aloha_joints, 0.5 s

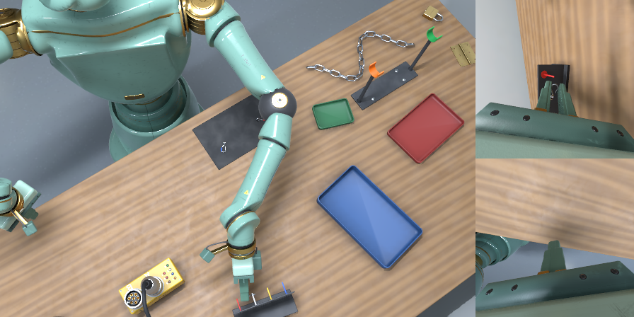R joints -50 133 56 103 133 -90 -155, 506 -267 105, -1 -1 -100, 75 -66 0, 0. L joints 94 32 -89 65 69 -52 -34, 776 240 79, 74 -5 -68, -67 6 -74, 14. Torso joints 258. Base. Camera 829 217 1262, -32 5 -95, 15 99 0
[1.633, 0.562, -1.555, 1.135, 1.207, -0.914, -0.594, 0.13, -0.872, 2.321, 0.974, 1.800, 2.321, -1.563, -2.697, 0.00, 0.258, 0.000, 0.000, 0.000]

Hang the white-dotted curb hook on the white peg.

[1.632, 0.531, -1.547, 1.065, 1.231, -0.890, -0.652, 0.11, -0.872, 2.322, 0.974, 1.799, 2.321, -1.563, -2.697, 0.00, 0.258, 0.000, 0.000, 0.000]
